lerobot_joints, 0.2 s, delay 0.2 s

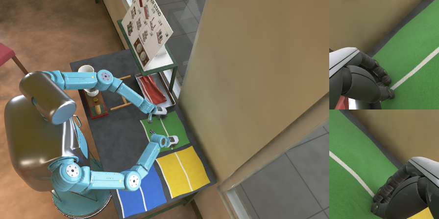R joints 55 17 -64 64 22 -56 51, 618 -127 15, 2 0 -100, 100 1 2, 0, tips 15 31 124, 21 45 124, 4 47 124. L joints 74 8 -101 52 43 -47 70, 627 69 15, 0 0 -100, -100 0 0, 6, tips 14 -41 125, 21 -66 125, 4 -60 125. Torso joints 358. Base. Camera 203 -610 1500, 28 42 -86, 92 -39 10
{"right_j1.pos": 55.4, "right_j2.pos": 17.0, "right_j3.pos": -64.3, "right_j4.pos": 64.0, "right_j5.pos": 22.3, "right_j6.pos": -55.8, "right_j7.pos": 50.9, "right_grip.pos": 0, "right_thumb_x.pos": 15.3, "right_thumb_y.pos": 31.3, "right_thumb_z.pos": 123.6, "right_index_x.pos": 20.6, "right_index_y.pos": 44.8, "right_index_z.pos": 123.6, "right_middle_x.pos": 4.1, "right_middle_y.pos": 47.4, "right_middle_z.pos": 124.3, "left_j1.pos": 74.0, "left_j2.pos": 7.9, "left_j3.pos": -100.9, "left_j4.pos": 52.2, "left_j5.pos": 42.9, "left_j6.pos": -46.7, "left_j7.pos": 70.0, "left_grip.pos": 7, "left_thumb_x.pos": 14.2, "left_thumb_y.pos": -41.4, "left_thumb_z.pos": 125.3, "left_index_x.pos": 21.4, "left_index_y.pos": -65.8, "left_index_z.pos": 125.2, "left_middle_x.pos": 4.0, "left_middle_y.pos": -59.5, "left_middle_z.pos": 125.1, "t1.pos": 357.9, "forward.pos": 0.0, "left.pos": 0.0, "turn_left.pos": 0.0}

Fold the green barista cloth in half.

{"right_j1.pos": 55.2, "right_j2.pos": 17.0, "right_j3.pos": -64.3, "right_j4.pos": 63.7, "right_j5.pos": 21.9, "right_j6.pos": -55.4, "right_j7.pos": 51.1, "right_grip.pos": 1, "right_thumb_x.pos": 18.1, "right_thumb_y.pos": 60.2, "right_thumb_z.pos": 113.1, "right_index_x.pos": 18.7, "right_index_y.pos": 30.2, "right_index_z.pos": 116.0, "right_middle_x.pos": 5.1, "right_middle_y.pos": 41.3, "right_middle_z.pos": 120.3, "left_j1.pos": 73.7, "left_j2.pos": 7.7, "left_j3.pos": -101.0, "left_j4.pos": 51.6, "left_j5.pos": 42.8, "left_j6.pos": -46.4, "left_j7.pos": 70.0, "left_grip.pos": 0, "left_thumb_x.pos": 18.4, "left_thumb_y.pos": -69.4, "left_thumb_z.pos": 111.5, "left_index_x.pos": 20.3, "left_index_y.pos": -48.2, "left_index_z.pos": 119.4, "left_middle_x.pos": 4.5, "left_middle_y.pos": -50.7, "left_middle_z.pos": 121.4, "t1.pos": 357.7, "forward.pos": 0.1, "left.pos": 0.2, "turn_left.pos": 0.0}
